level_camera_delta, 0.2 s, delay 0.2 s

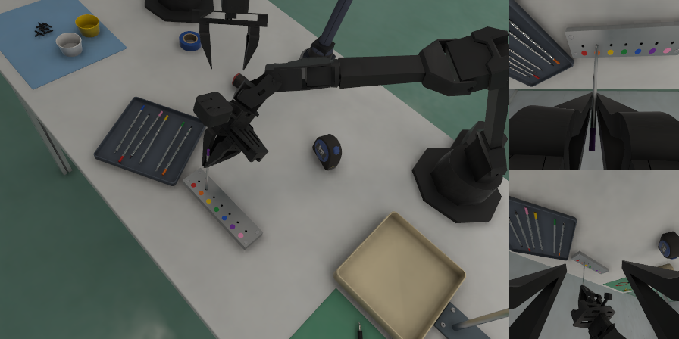R 18 543 603, 5 82 -58, 100 1 10, 66. L -10 590 383, -50 79 -37, 60 1 -80, 4. Camera 713, 11 84 53, 99 -14 0

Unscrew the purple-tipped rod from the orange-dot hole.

R500500500500500500500 L501500500497448500496
